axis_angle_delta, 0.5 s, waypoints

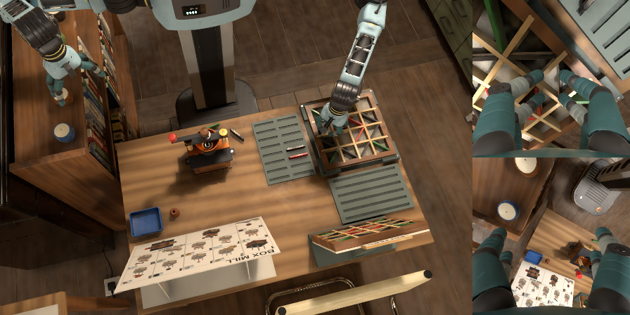R 286 -394 353, 0 0 -100, -50 87 0, 112, tips 19 -66 131, 19 66 131, -19 66 131, -19 -66 131. L 441 333 41, 0 0 -100, -73 -68 0, 18, tips 19 17 131, 19 -17 131, -19 -17 131, -19 18 132. Base. Camera 930 -83 1232, -35 6 -93, 22 97 -2

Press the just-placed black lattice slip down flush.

right position: 0.0 0.0 0.0; ring: 0.0 0.0 0.0
left position: 0.0 0.0 -0.8; rotation: -0.24 0.97 0.00 0.3; gripper: 1.8; index: 0.0 0.0 0.0; middle: 0.0 0.1 0.0; ring: 0.0 -0.1 0.0
base: 0.0 0.0 0.0
